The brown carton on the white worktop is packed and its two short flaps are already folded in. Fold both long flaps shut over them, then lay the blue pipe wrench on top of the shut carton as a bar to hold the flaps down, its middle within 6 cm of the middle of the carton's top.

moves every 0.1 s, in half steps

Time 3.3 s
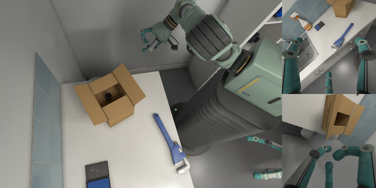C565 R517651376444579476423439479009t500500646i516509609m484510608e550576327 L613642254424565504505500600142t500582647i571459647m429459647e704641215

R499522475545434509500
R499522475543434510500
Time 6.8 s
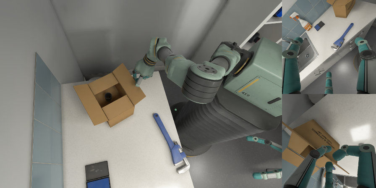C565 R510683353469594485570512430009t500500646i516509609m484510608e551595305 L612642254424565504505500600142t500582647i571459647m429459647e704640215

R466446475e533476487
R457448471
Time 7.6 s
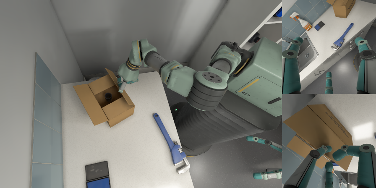C565 R490677340469594485571512430009t500500646i516509609m484510608e555598301 L613642254424565504505500600142t500582647i571459647m429459647e704641215

R453556469
R464562479e478560489
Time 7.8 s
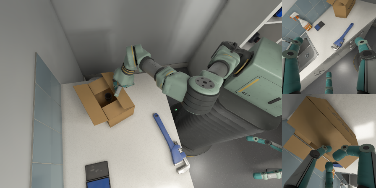C565 R486682337469594485571512430009t500500646i516509609m484510608e552603300 L612642254424565504505500600142t500582647i571459647m429459647e704640215

R483552489
R491532495499498502500
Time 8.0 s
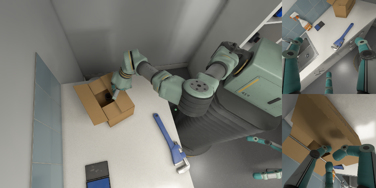C565 R485686336469594485570512430009t500500646i516509609m484510608e551607300 L612642254424565504505500600142t500582647i571459647m429459647e704641215

R492500493499496502500
R483472489501492504500
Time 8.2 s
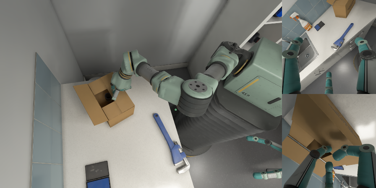C565 R484687336469594484571512431009t500500646i516509609m484510608e550608300 L613642254424565504505500600142t500582647i571459647m429459647e704640215

R465446477501488504500t500499501
R449430468500484506500
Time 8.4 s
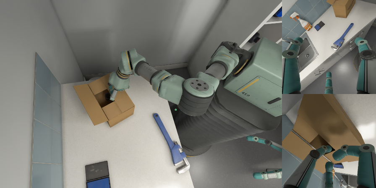C565 R480682333468593484574514434009t500500647i516509609m484510608e550607300 L613642254424565504505500600142t500582647i571459647m429459647e704640215

R431436457498480506500
R414452445498478508500
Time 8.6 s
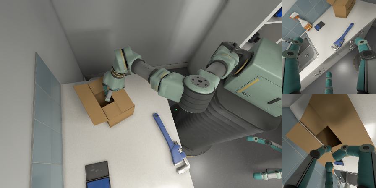C565 R475677330467593481577515438009t500500647i516509609m484510608e550605301 L613642254424565504505500600142t500582647i571459647m429459647e704641215

R401472440499476510500
R394484434499474510500
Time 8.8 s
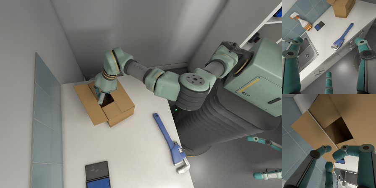C565 R468675326467592480580516442009t500500647i516509609m484510608e547606304 L613642254424565504505500600142t500582647i571459647m429459647e704641215

R393490433499474510500
R398492435499476510500e443542544
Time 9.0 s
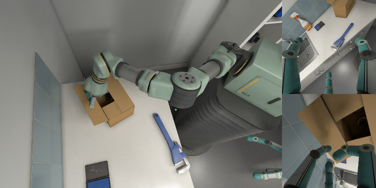C565 R456675319466591477584519450009t500500647i516509609m484510608e543609307 L612642254424565504505500600142t500582647i571459647m429459647e704641215

R414494444497480510500
R436494456498484508500
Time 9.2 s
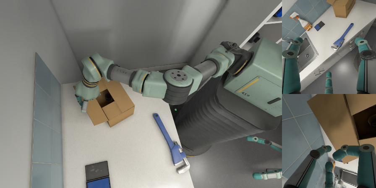C565 R449674314466590474587520455009t500500647i516509609m484510608e538612310 L612642254424565504505500600142t500582647i571459647m429459647e704640215

R462494474498490506500
hold
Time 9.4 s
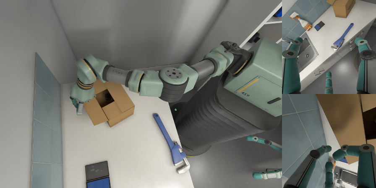C565 R446674312465590473588521457009t500500647i516509609m484510608e535614313 L612642254424565504505500600142t500582647i571459647m429459647e704640215

R497496497
hold
hold
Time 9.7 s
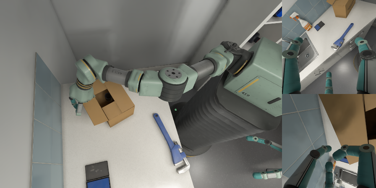C565 R445674311465590473588522458009t500500647i516509609m484510608e535615314 L612642254424565504505500600142t500582647i571459647m429459647e704640215

hold
R502518501
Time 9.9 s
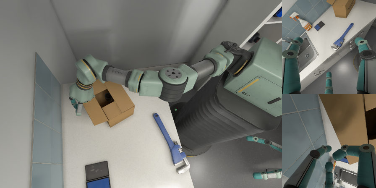C565 R445674311465589473588522457009t500500647i516509609m484510608e535615314 L612642254424565504505500600142t500582647i571459647m429459647e704640215

R502540501
R507558504
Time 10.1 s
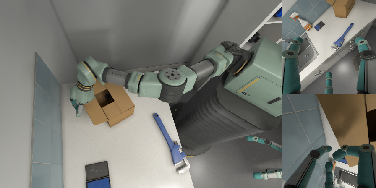C565 R445678311465590473588522457009t500500647i516509609m484510608e535616313 L612642254424565504505500600142t500582647i571459647m429459647e704640215

R512558508
R519538512
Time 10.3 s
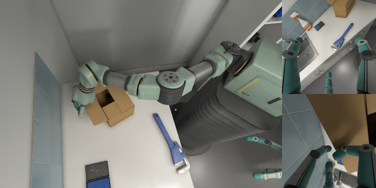C565 R446683312465589473588522457009t500500647i516509609m484510608e534619313 L612642254424565504505500600142t500582647i571459647m429459647e704640215

R527510516
R532478520
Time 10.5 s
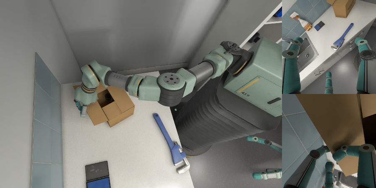C565 R448684313465589473588522457009t500500647i516509608m484510608e535619311 L612642254424565504505500600142t500582647i571459647m429459647e704640215

R536456521
R543446525
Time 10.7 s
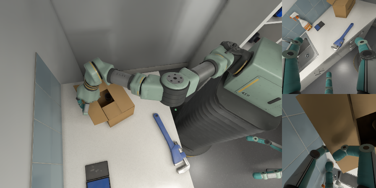C565 R450681315464589473588522457009t500500647i516509608m484510608e537616310 L612642254424565504505500600142t500582647i571459647m429459647e704640215

R549448531
R560458538
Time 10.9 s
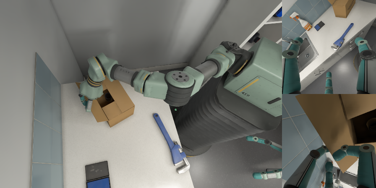C565 R453678316464589473588522457009t500499647i516509608m484510608e539612309 L612642254424565504505500600142t500582647i571459647m429459647e704640215

R567472543
R572488546t500501499e531456488
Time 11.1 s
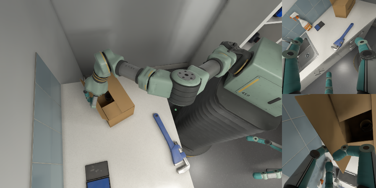C565 R460675321464589473588522457009t500499647i516509608m484510608e542607308 L612642254424565504505500600142t500582647i571459647m429459647e704640215

R575502549
R572522546
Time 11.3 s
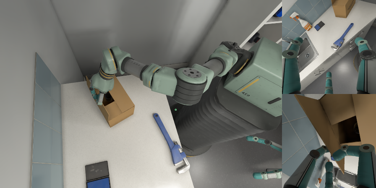C565 R466675325464589473588522457009t500500646i516509608m484510608e545603307 L613642254424565504505500600142t500582647i571459647m429459647e704640215

R567540543
R553556532
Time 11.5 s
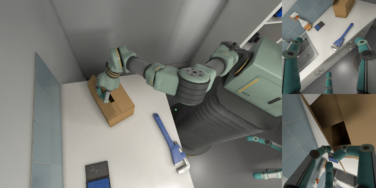C565 R470678327464589473588522457009t500500646i516509608m484510608e546602306 L613642254424565504505500600142t500582647i571459647m429459647e704640215

R538562526
R523552515t500500501
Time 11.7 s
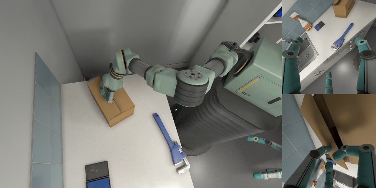C565 R474684330464589473588522457009t500500646i516509608m484510608e546604306 L613642254424565504505500600142t500582647i571459647m429459647e704640215

R512534508
R512500501500496500500
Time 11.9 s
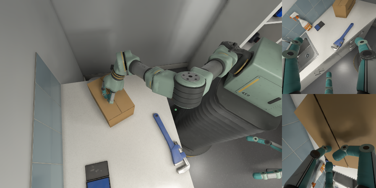C565 R475687330464589473588522457009t500500647i516509608m484510608e545606305 L612642254424565504505500600142t500582647i571459647m429459647e704640215

R521468500502490499500
R539444495504478499500
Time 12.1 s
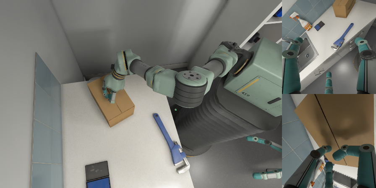C565 R476685330466590472589522460009t500500647i516509608m484510608e546605305 L612642254424565504505500600142t500582647i571459647m429459647e704640215

R556436494506470500500e539432503
R573450492508462502500
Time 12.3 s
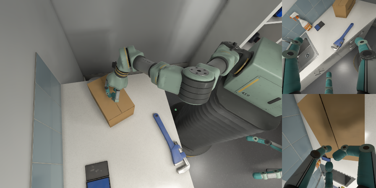C565 R481679329468590471592523469009t500500647i516509608m484510608e549599306 L612642254424565504505500600142t500582647i571459647m429459647e704640215

R581470488508458502500
R585488487508454502500
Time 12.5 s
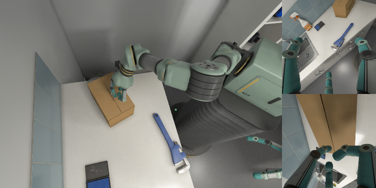C565 R488677328471591469595524481009t500500647i516509608m484510608e552593306 L613642254424565504505500600142t500582647i571459647m429459647e704640215

R585498487506454502500
R587502488506454502500
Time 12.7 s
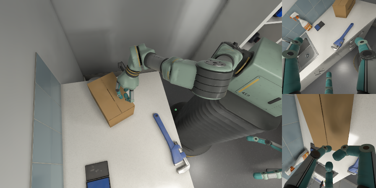C565 R493677327473591468596525491009t500500647i516509608m484510608e555590306 L613642254424565504505500600142t500582647i571459647m429459647e704640215

R587502488506454502500
R587504488506454502500
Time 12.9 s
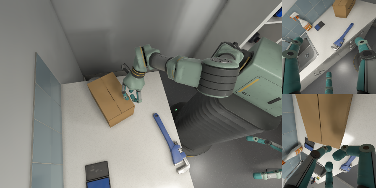C565 R502678325478591466596526508009t500500647i516509608m484510608e558587306 L612642254424565504505500600142t500582647i571459647m429459647e704640215

R587506488506454502500e531470501
R587512488506454502500e529476500
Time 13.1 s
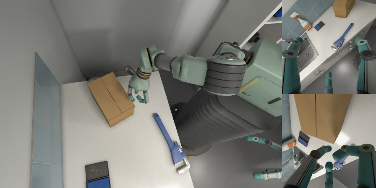C565 R509679324482592465594527521009t500500647i516509608m484510608e561584306 L613642254424565504505500600142t500582647i571459647m429459647e704640215

R585520487506454502500e524484497
R585534487506454502500e517496492
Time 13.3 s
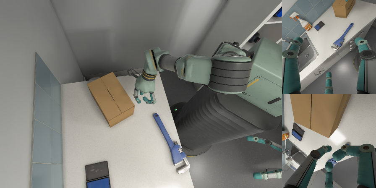C565 R515680323485592464591527530009t500500647i516509608m484510608e563582306 L613642254424565504505500600142t500582647i571459647m429459647e704641215

R585546487505454504500
R583564489503454503500
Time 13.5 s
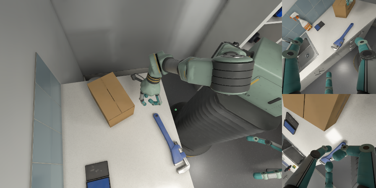C565 R523685321489593464585527545009t500500647i516509608m484510608e564582306 L613642254424565504505500600142t500582647i571459647m429459647e704641215

R583578489501454502500
R580590490499456502500
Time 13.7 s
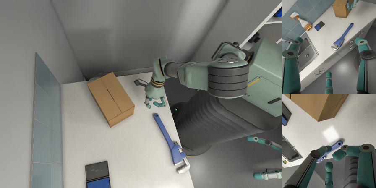C565 R529690321493593464580527554009t500500647i516509608m484510608e563584304 L613642254424565504505500600142t500582647i571459647m429459647e704641215

R576594491499460502500
R563584491499466502500
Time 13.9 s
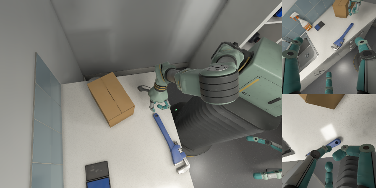C565 R535698319497593463572528563009t500500647i516509608m484510608e560590302 L613642254424565504505500600142t500582647i571459647m429459647e704641215

R549566496499472502500
R530540498
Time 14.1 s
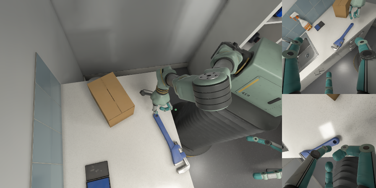C565 R540705319500593463565528570009t500500647i516509608m484510608e558596300 L612642254424565504505500600142t500582647i571459647m429459647e704641215

R516518501
hold
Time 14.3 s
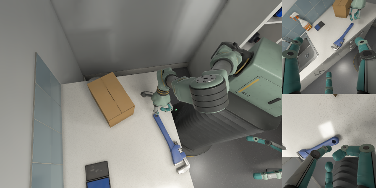C565 R542707318500593463564528571009t500500647i516509608m484510608e557598299 L613642254424565504505500600142t500582647i571459647m429459647e704640215

hold
hold
hold
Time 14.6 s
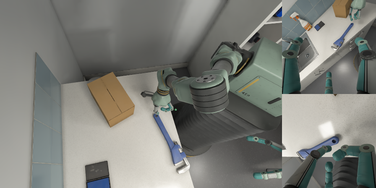C565 R542707318500593463564529571009t500500647i516509608m484510608e557598299 L613642254424565504505500600142t500582647i571459647m429459647e704640215

R504522501
R506544502500498500500e496568470
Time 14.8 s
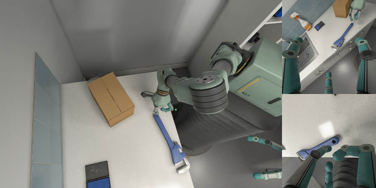C565 R542708318500593463564529571009t500500647i516509608m484510608e557599299 L613642254424565504505500600142t500582647i571459647m429459647e704640215

R506558502e500594456
R504556501e510600453
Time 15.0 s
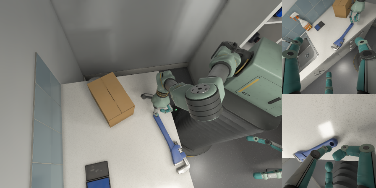C565 R542714318501593463563528572009t500500647i516509608m484510608e556606296 L613642254424565504505500600142t500582647i571459647m429459647e704641215

R502546501e508582467
R503536503e507566477
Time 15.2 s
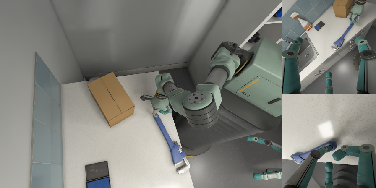C565 R542718318501593463563528572009t500500647i516509608m484510608e557614292 L613642254424565504505500600142t500582647i571459647m429459647e704640215

R503522503e506542485
R501510504
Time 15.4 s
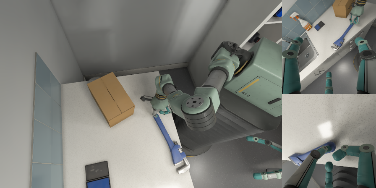C565 R543720318501593463563528572009t500500647i516509608m484510608e557618291 L613642254424565504505500600142t500582647i571459647m429459647e704640215

Rt500500499
hold
hold
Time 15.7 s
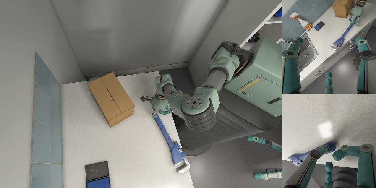C565 R542720318501593463563528572009t500500646i516509608m484510608e557619291 L613642254424565504505500600142t500582647i571459647m429459647e704640215

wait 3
R499500504
hold
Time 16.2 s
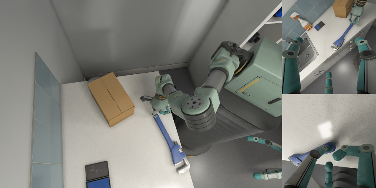C565 R542720318501593463563528572009t500500646i516509608m484510608e557619291 L613642254424565504505500600142t500582647i571459647m429459647e704640215

hold
Rt500500501
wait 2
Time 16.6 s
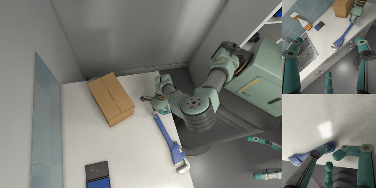C565 R542720319501593463563528572009t500500647i516509608m484510608e556619291 L613642254424565504505500600142t500582647i571459647m429459647e704641215

R493498517
R482498532
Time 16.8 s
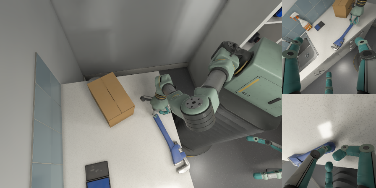C565 R542720319501593463563528572009t500500648i516509608m484510608e556619291 L613642254424565504505500600142t500582647i571459647m429459647e704640215

R470498552t500500499
R462498564
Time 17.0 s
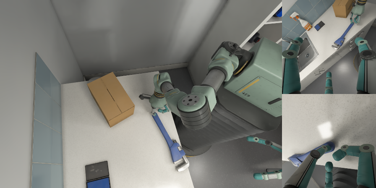C565 R540720322501593463563528572010t500498648i516509608m484510608e552619294 L613642254424565504505500600142t500582647i571459647m429459647e704640215

R458498571t500502498
R455498574
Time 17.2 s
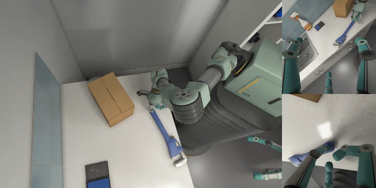C565 R537720327501593463563529572010t500498647i516509608m484510608e547619299 L613642254424565504505500600142t500582647i571459647m429459647e704641215

R458498573
R458498573t500502499e442500564
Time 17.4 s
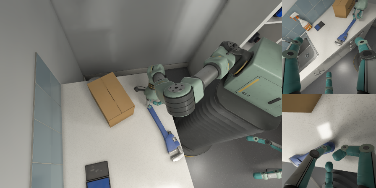C565 R533720333501593462563529572010t500499647i516509608m484510608e541620304 L613642254424565504505500600142t500582647i571459647m429459647e704641215

R458498571t500502499
R458496571t500503499
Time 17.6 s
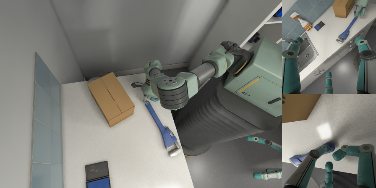C565 R529720339501593462564529572009t500499647i516509608m484510608e536619310 L613642254424565504505500600142t500582647i571459647m429459647e704640215

R458498571
R458498571
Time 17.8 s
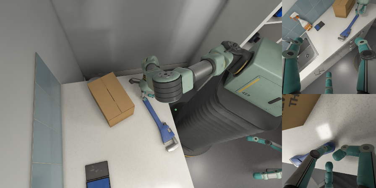C565 R526720345501593462563529572009t500500647i516509608m484510608e532620315 L613642254424565504505500600142t500582647i571459647m429459647e704640215

R458498571
R461496570
